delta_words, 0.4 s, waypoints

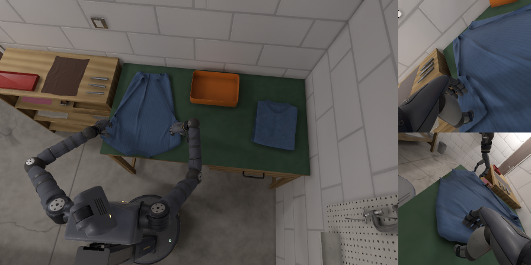R -132 1509 568, 0 100 1, -99 0 15, 52, tips 15 13 124, 21 80 125, 4 80 125, -13 80 121, -27 83 109. L -602 1511 603, 0 100 0, -20 0 -98, 42, tips 14 -18 124, 21 -75 125, 4 -76 125, -13 -76 122, -28 -78 109. Base. Camera 2361, 0 93 36, 100 0 0

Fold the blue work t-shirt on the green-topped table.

R left 2 down 31 near 3 tipaway 0 open 1t500500500i500500500m500500500r500500500l500500500 L right 2 down 24 away 2 tipaway 0 open 1t500500500i500500500r500500500l500500500 B500500500
